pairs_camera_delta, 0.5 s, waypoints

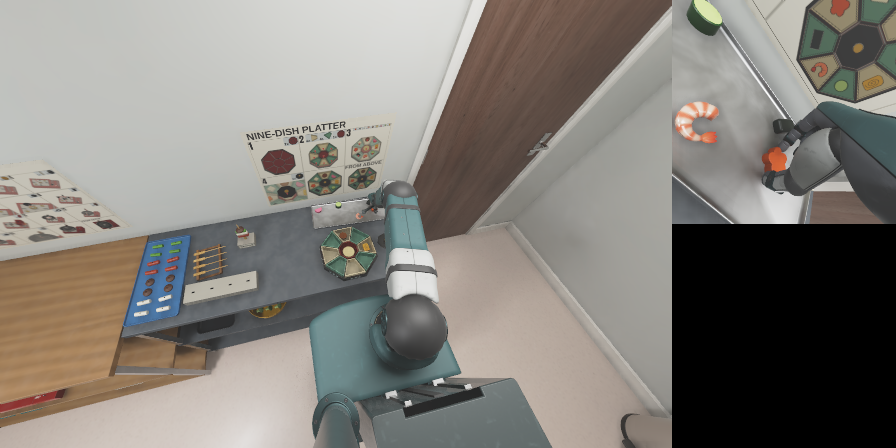R 209 -88 1227, 22 52 83, -19 -81 55, 20, tips 15 21 125, 15 68 126, 7 43 74. Base. Camera 985, 0 -56 -83

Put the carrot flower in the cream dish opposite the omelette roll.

position x=+0 y=+0 z=+0 rotation rx=+0.0 ry=-0.3 rz=+2.6 grip=-17 thumb thumb_x=+1 thumb_y=+12 thumb_z=-2 index index_x=+1 index_y=-10 index_z=-3 middle middle_x=+0 middle_y=+0 middle_z=-6 | base forward=+0 left=+0 turn_left=+0.0
